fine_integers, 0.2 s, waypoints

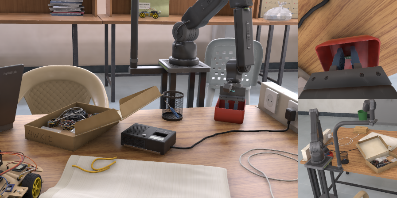R 302 102 775, 27 -13 -95, -46 -89 -2, 20. Camera 1523 -513 1249, -93 22 -31, 22 98 3
30225,10155,77479,29604,-7319,4612,1991

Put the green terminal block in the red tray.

30219,10140,77492,29605,-7324,4612,3491
